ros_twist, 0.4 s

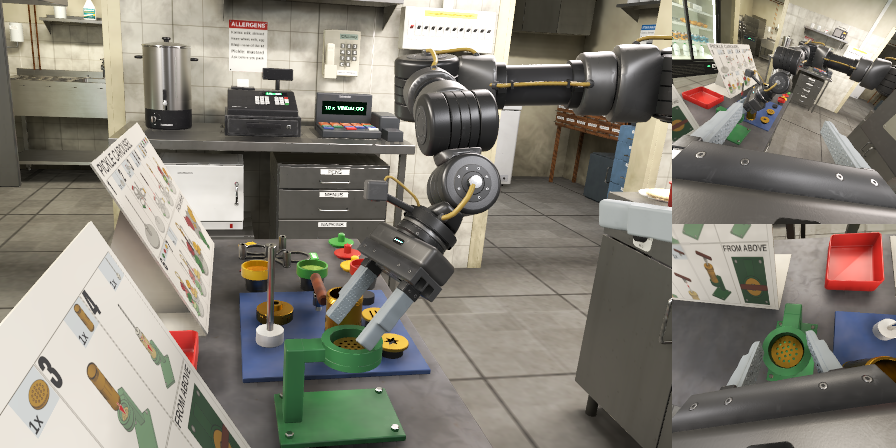R 612 -157 127, 67 13 -73, 19 -98 0, 60. L 447 83 329, 7 -99 -15, -99 -8 8, 110. Camera 836 415 431, -31 -90 -29, -95 31 5

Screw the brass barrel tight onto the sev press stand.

right_twist: {linear: {x: -0.022, y: -0.086, z: 0.067}, angular: {x: -0.83, y: 0.39, z: 0.90}}
right_gripper: {position: 0.076}
left_twist: {linear: {x: 0.000, y: 0.000, z: 0.000}, angular: {x: 0.00, y: 0.00, z: 0.00}}
left_gripper: {position: 0.110}
